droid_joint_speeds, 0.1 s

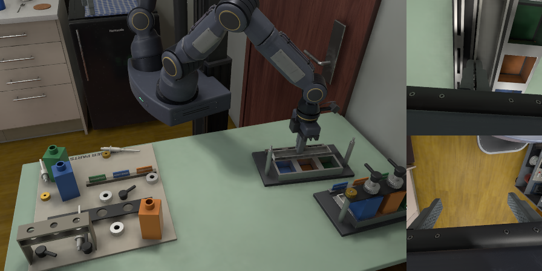R joints 20 -22 18 115 -13 86 -2, 250 -279 305, 0 0 -100, 0 100 0, 110. L joints 109 27 -21 93 29 48 -162, -174 584 44, 0 0 -100, 32 95 0, 2. Torso joints 532. Base. Camera 510 1196 775, -37 -69 -62, -88 47 1

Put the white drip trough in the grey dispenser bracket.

[0.00, 0.00, 0.00, 0.00, 0.00, 0.00, 0.00, 0.00, -0.01, 0.04, 0.03, 0.05, 0.03, -0.09, -0.02, 1.00, 0.000, 0.000, 0.000, 0.00]
